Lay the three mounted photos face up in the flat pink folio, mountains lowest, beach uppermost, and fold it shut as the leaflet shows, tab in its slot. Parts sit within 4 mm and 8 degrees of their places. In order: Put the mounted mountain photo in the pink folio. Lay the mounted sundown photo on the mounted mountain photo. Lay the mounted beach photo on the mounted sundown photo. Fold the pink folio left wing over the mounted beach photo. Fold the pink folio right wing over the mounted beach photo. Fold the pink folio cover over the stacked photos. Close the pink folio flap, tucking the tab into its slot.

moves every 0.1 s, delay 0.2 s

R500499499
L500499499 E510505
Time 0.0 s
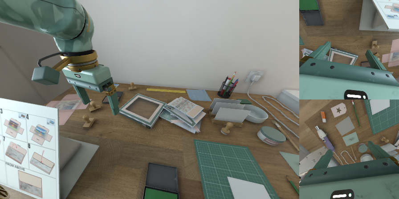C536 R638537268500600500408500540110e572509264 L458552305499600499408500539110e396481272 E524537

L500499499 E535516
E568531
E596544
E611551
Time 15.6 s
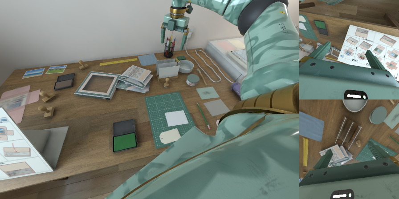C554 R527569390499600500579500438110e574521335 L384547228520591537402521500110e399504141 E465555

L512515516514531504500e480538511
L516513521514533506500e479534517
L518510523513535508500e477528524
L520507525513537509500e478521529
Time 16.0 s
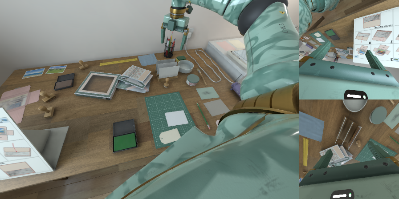C554 R527569390499600500579500438110e574521335 L389554234535583543414511549110e391522142 E465555

L521505525513538511500e478516532
L521503523512536513500e480511534
L521501522511537514500e482503536
L520500520509536515500e485490535
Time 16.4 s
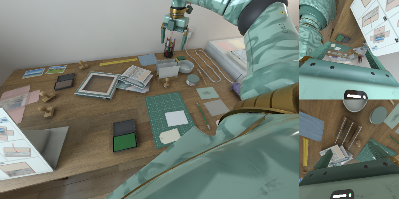C554 R527569390500600500579500438110e574521335 L397557245546582535455487588110e381532154 E465555

L517499517507534516500e489480533
L513498514506532516500e492479531
L510497511505531516500e495477529
Re500498500 L507497508503529516500e498475525
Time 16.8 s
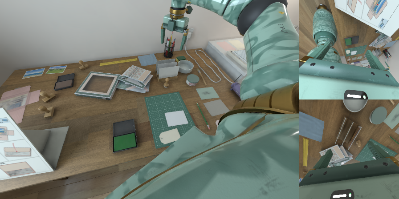C554 R527570390500600500579500439110e574522335 L405558253541588521513471595110e374529170 E465555

Re500497500 L504496506502526516500e501473522
Re500503501 L501496504500524516500e503473520
L498495502499521514500e505474516
L497495501499518512500e506476511
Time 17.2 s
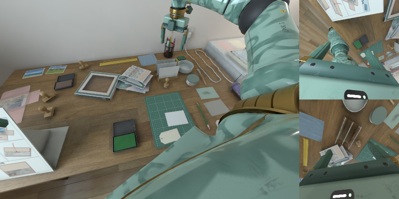C554 R527569390500600500579500439110e574520335 L408556257525596510558477578110e373518182 E465555

L496495500499516511500e507477508
L495495499498513510500e506482507
L495495499498510508500e506485506
L497496499498507506500e505487504
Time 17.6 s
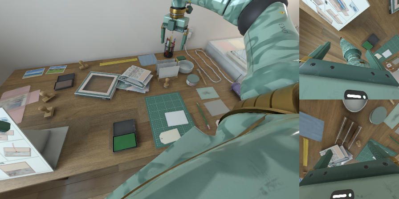C554 R527569390499600500579500438110e574521335 L406554257509600503580491559110e376507187 E465555

L498497499499505505500e504491503
L499498499
L499499500500501501500
hold
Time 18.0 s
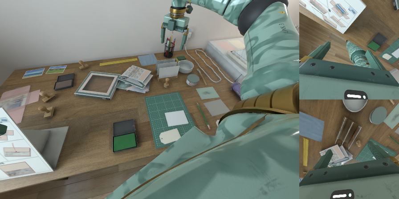C554 R527569390499600500579500438110e574521335 L404553257500600500586500550110e378501189 E465555

hold
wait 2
R500504502500500500492 L505499505500498500500
R500510506500500500471 L511499513500496500494
R500519511 L519499524500493500500
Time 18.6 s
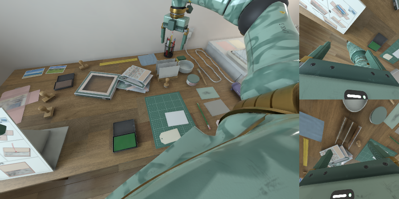C554 R527569390499600500579500438110e574521335 L404553257500600500587500550110e378501189 E465555

R499526514500500500460 L526499532500490500494
R499529517500500500460 L530499537500488500500
R499529517501500500460 L530499539500487499496e520482543
R499529516501501500460 L523499539501487499500
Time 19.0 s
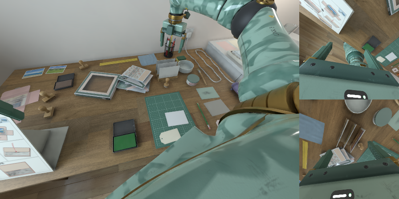C554 R527575394500600499579500439110e570525336 L410552265500600500582500557099e382496202 E465555

R499527516501500500460 L514499539501486500497
R499520512501500500464 L498501540501485500500
R499513508 L484503541501484500500
R499505503 L477503538501484500500
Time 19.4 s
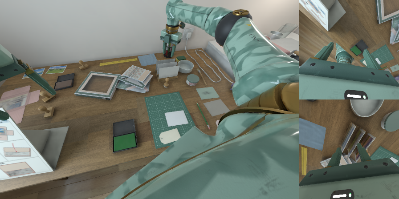C554 R526590402500600499579500438035e561532339 L421552284500600499567501574092e390491220 E465555

R500501500 L475503534501486500500
L480502526501489500500
L487502517501492500497e502510512
L493500508e500507507
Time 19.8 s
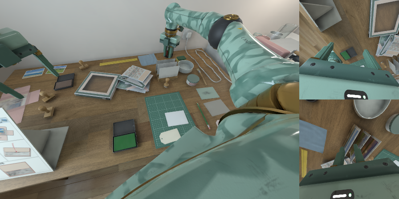C554 R526594404500600500579500438028e559534339 L414553299500600499550501586092e395494232 E465555

Le499503502
hold
L500500499
hold
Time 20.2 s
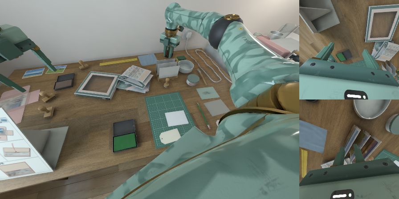C554 R526594404500600500579500438028e559533339 L410554306501600499542500591089e395497235 E465555

hold
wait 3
R500498500 L501499499
hold
L500499499
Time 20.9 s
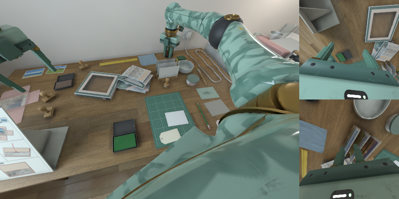C554 R526594404500600500579500438028e559533339 L409554306500600500542500591089e395497235 E465555

L500499499
hold
R500499499500501500500
R500499496500505500500
R501498492500512500500
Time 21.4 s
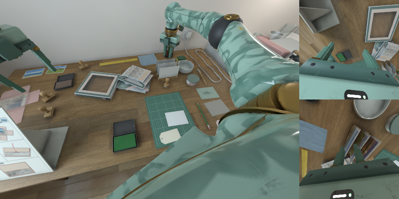C554 R526593404500600500579500438028e559533339 L410554306500600500542500591089e395497235 E465555

R502496487500521499500
R502494482500529499500e521489495
R502493480500531500500e522488494
R502494480500531500500e520491494
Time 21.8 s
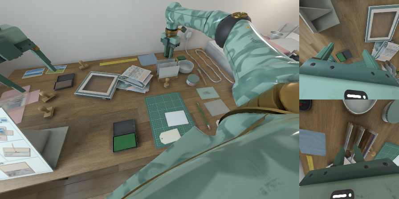C554 R526592400500600500561500421028e563532338 L410554306501600500542500591089e395497235 E465555

R501496485500524500500e513494496
R500498490499516500500
R500498495499508500500
hold
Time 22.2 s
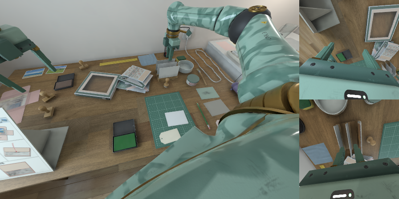C554 R527591393500600501525501403028e572528336 L410554306501600500542500591089e395497235 E465555

hold
hold
R494503499
R488507498499500500500
R482512498497500500500
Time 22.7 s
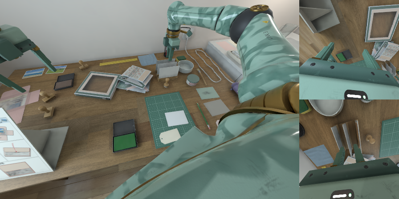C554 R527590392500600500520500402028e572528336 L410554306500600500542500591089e395497235 E465555

R480515498497500500500
R484517499498500500500
R492518499
R497515499500500500500
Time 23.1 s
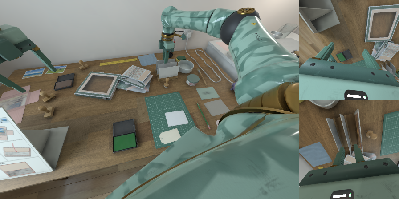C554 R519595392501600496520496402028e565530338 L410554306500600500542500591089e395497235 E465555

R499511499500500500472
hold
R500501500
hold
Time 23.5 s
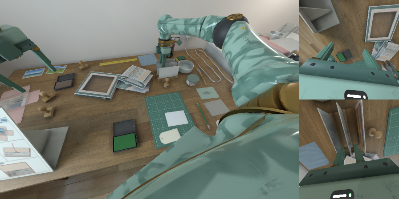C554 R517603391501600495520495402016e562533339 L410554306500600500542500591089e395497235 E465555

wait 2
R501498500
R501494500
R500489499
R500480499
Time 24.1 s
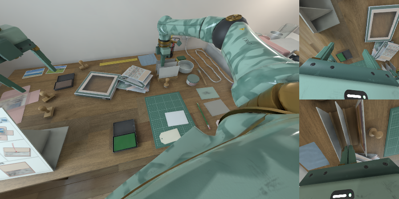C554 R517603392501600495520495402001e562534339 L410554306500600500542500591089e395497235 E465555

R500470500
R500461499e502480498
R498454498501499501500
R493455492502496505500
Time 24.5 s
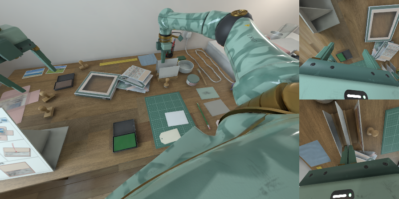C554 R517594392500600495520495402001e563530338 L410554306500600500542500591089e395497235 E465555

R486461484504492509500
R476469474507486515500
R467476465509482521500
R464481461510480524500
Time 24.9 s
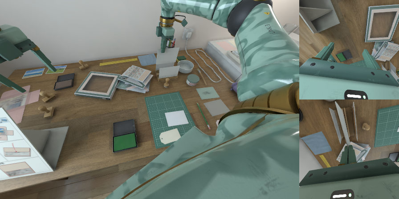C554 R515577389495600498525499403001e569522336 L410554306501600500542500591089e395497235 E465555

R463484460510479525500e530509488
R463488461510478526500
R463492462510478526500
R463496463511478526500
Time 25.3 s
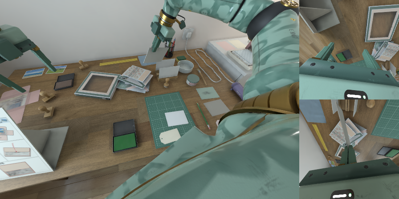C554 R498566372459591507549529417001e583525331 L410554306501600500542500591089e395497235 E465555

R464498464511478526500
R463500465510478526500
R462502467510478526500
R461504467511478527500
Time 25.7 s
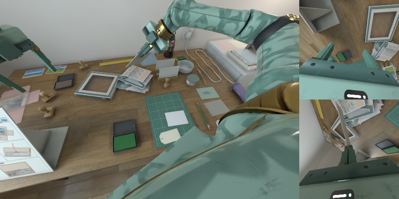C554 R482564356427568502555561443001e590532328 L410554306501600500542500591089e395497235 E465555

R461505468511478527500
R460505470511478527500
R458505472511478527500
R460505474510480526500e455566497
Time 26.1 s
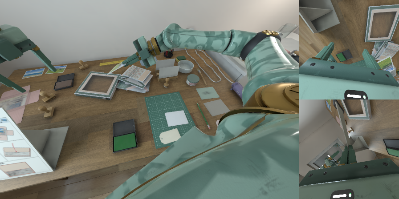C554 R465565341409537482541587472001e585543330 L410554306500600500542500591089e395497235 E465555

R464505477509482524500e450567488
R473505483506487518500e456550486
R483504488504492511500e469531488
R492502493502496506500
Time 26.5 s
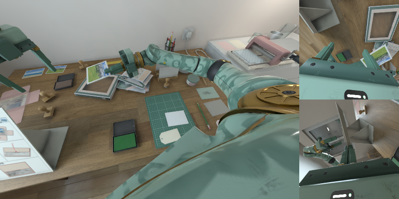C554 R448567330410508457510599496001e566569329 L410554306500600500542500591089e395497235 E465555

hold
hold
hold
B500501500
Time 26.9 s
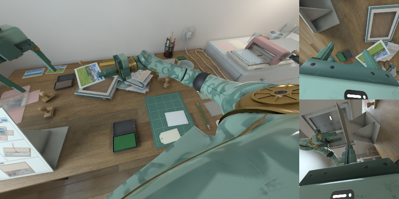C554 R443569327413500450500600500001e557577326 L410554306500600500542500591089e395497235 E465555

B500505497
B500511493
R499499499 B500516489
B500522485
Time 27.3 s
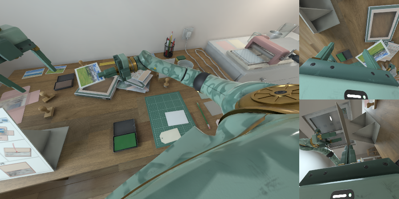C554 R443569327413499450500600500001e557577327 L409554306500600500542500591089e395497235 E465555

B500528481
B500532477
B500537474
B500542472
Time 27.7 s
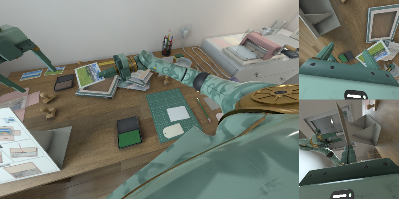C554 R443569327413500450500600500001e557577326 L409554306500600500542500591089e395497235 E465555

B500548468
B500551465
B500554463
B501558461
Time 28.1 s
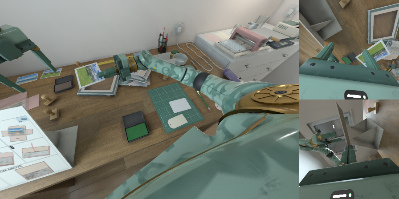C554 R443569327413500450500600500001e558577329 L410554306500600500542500591089e397497235 E465555

B501560459
B501563457
B501565456
B501566456
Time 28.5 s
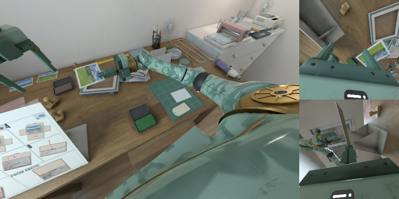C554 R443569327413500450500600500001e558577329 L410554306500600500542500591089e398497235 E465555

B501567454
B501567454
B501568454
B501566455
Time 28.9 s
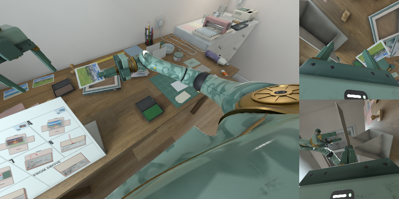C554 R443569327413500450500600500001e558577330 L409554306500600500542500591089e398497235 E465555

B501567455
B501565456
B501561458
B501560459
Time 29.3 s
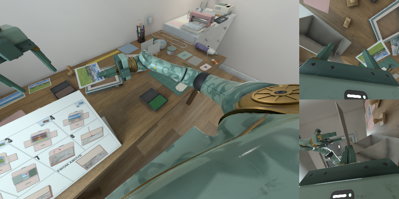C554 R443569327413500450500600500001e559577329 L410554306501600500542500591089e398497236 E465555

B501557462
B501554464
B500551465
B500546468
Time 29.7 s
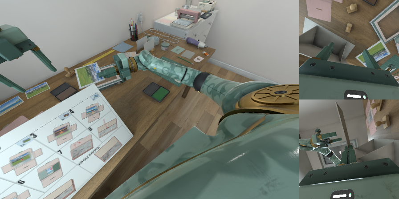C554 R443569327413500450500600500001e558577329 L410554306500600500542500591089e397497235 E465555

B500541472
B500537475
B500532479
B500526482
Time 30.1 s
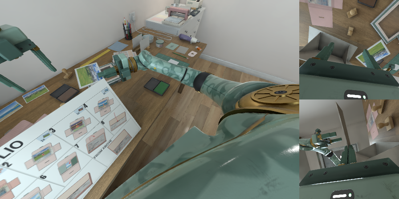C554 R443569327413500450500600500001e558577328 L410554306500600500542500591089e397497235 E465555

B500521485
B500515490
B500510494
hold
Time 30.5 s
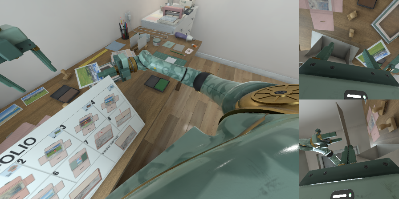C554 R443569327413500450500600500001e558577326 L410554306501600500542500591089e395497235 E465555

hold
hold
hold
hold
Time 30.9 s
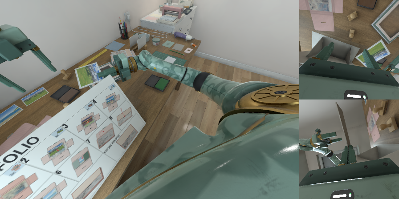C554 R443569327413500450500600500001e557577326 L410554306500600500542500591089e395497235 E465555

E507499
E529496
E561491
E590487
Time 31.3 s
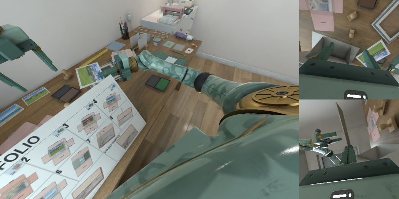C554 R445569328412500452500600500001e559577325 L411554307500600500544500590089e395497237 E466555

E606485
E602486
E579489
hold
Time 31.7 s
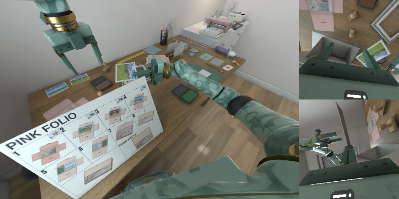C551 R485570339401500487500600500001e590578295 L446555333500600500574500567089e405498273 E488552

hold
hold
hold
hold
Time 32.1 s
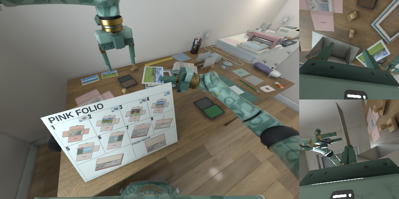C549 R508571339400500508500600500001e602579273 L468556341500600500586500551089e416499291 E500550

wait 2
L494503500500495500500
L485508501500488500496
L474515502500479500500
L466521503500472500495e475511496
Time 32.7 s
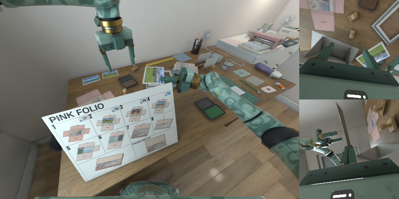C549 R509571339400500509500600500001e602579273 L467557341500600500584500555089e416499291 E500550

L461523504500468500500
L458525505500466500497
L458526504500465500500e473517494
L459527502500466500500e472522494
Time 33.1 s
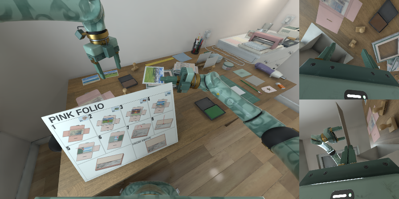C549 R509570339400500509500600500001e602579273 L452566343501600500552500585078e406502289 E500550

L461529501500469500500
L463531499500471501500e478519494
L465534497500473501500
L466536497500474500497
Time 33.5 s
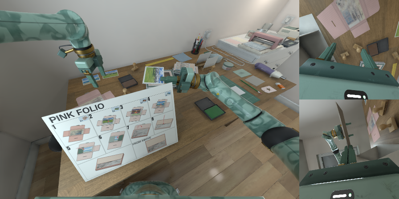C549 R509570339400500509500600500001e602579273 L434579344501600500504500600078e395510286 E500550

L466536496500475500497
L467535495500476500500e484522492
L468534496500477500500e485524492
L470532496500478500500e489517493
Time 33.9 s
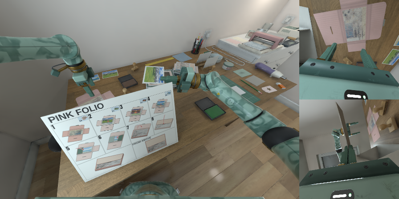C549 R509570339400500509500600500001e602579273 L419595343500600500464500593075e386518283 E500550

L477525497500483501500
L486514498501490501500
L493506498501495500500
hold
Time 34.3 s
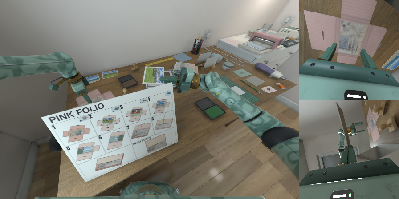C549 R509570339400500509500600500001e602579272 L408608342500600500439500579075e382526280 E500550

hold
hold
hold
L501507501
L501516502499500501500
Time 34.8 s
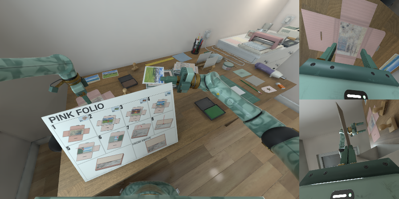C549 R509570339400500509500600500001e602579273 L407609341501600500437500577075e381527279 E500550

L501525503
L502529504
L501527502
L501520501
